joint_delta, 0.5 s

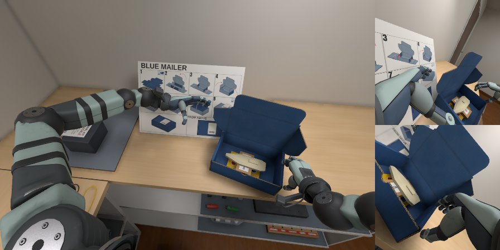R joints 99 49 77 130 49 46 -41, 495 -117 905, 28 9 -96, 92 27 30, 60, tips 13 3 104, 18 76 105, 3 76 105, -11 76 102. L joints 93 69 75 91 8 -40 -25, 537 209 991, -21 -92 -34, -97 22 0, 81, tips 13 31 88, 18 -110 90, 4 -110 91, -11 -111 88. Torso joints 682. Base. Head 28 47. Camera 124 38 1415, 60 32 -73, 47 -88 0

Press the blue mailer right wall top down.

R458496493478455523453503t500499500i500501500m500501500r500502500 L500498500497500499501500t500500500i500500500m500500500r500500500
